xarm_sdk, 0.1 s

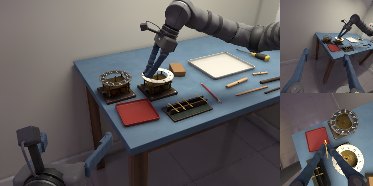R 580 -208 137, 30 30 -91, 71 -70 0, 3. L 481 265 216, 50 -83 -26, -86 -52 1, 124. Camera 159 519 578, 45 -72 -53, -85 -53 0
right.set_servo_cartesian([579.6, -207.7, 136.9, 179.7, -24.9, 45.7])
right.set_gripper_position(20)
left.set_servo_cartesian([480.5, 264.5, 216.1, 177.2, -74.9, -56.1])
left.set_gripper_position(850)

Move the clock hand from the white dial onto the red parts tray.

right.set_servo_cartesian([577.3, -148.6, 107.9, 180.0, -26.4, 37.9])
right.set_gripper_position(1)
left.set_servo_cartesian([480.4, 264.7, 216.0, 177.2, -74.9, -56.1])
